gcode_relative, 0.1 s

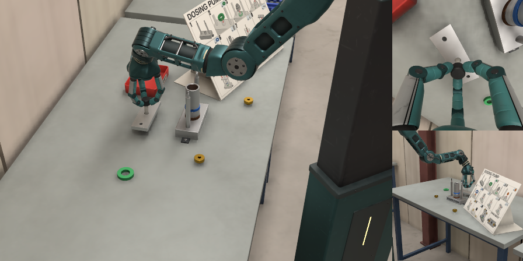R 490 299 89, -1 0 -100, -99 16 1, 20, tips 0 -18 151, 16 9 152, -15 9 152. Base. Camera -834 789 1075, 70 -35 -62, -44 -90 1

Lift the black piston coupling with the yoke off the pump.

G91 G1 X0.0 Y0.0 Z0.0 A0.0 B0.0 C0.0 S5.0
